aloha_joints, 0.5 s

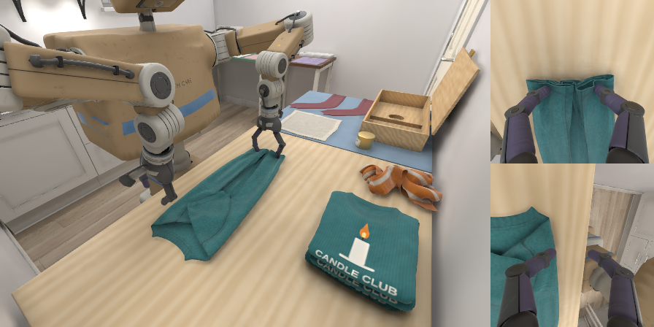R joints 114 31 -112 131 -66 30 9, 205 -211 77, -41 0 -91, -91 0 41, 50, tips 0 -34 146, 0 33 147. L joints 108 26 -116 127 -66 0 8, 302 202 19, 0 0 -100, 100 0 0, 70, tips 0 43 146, 0 -43 147. Torso joints 428. Base. Camera 651 -436 468, -48 67 -57, 82 57 -1
[1.893, 0.462, -2.022, 2.225, -1.161, 0.005, 0.140, 0.55, 0.000, 0.043, 0.146, 0.000, -0.043, 0.147, 1.984, 0.534, -1.955, 2.283, -1.159, 0.532, 0.157, 0.40, 0.000, -0.034, 0.146, 0.000, 0.033, 0.147, 0.428, 0.000, 0.000, 0.000]

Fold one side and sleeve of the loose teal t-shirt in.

[1.894, 0.514, -2.038, 2.234, -1.164, -0.004, 0.096, 0.53, 0.000, 0.042, 0.146, 0.000, -0.042, 0.147, 1.984, 0.534, -1.955, 2.282, -1.160, 0.532, 0.157, 0.40, 0.000, -0.034, 0.146, 0.000, 0.033, 0.147, 0.428, 0.000, 0.000, 0.000]
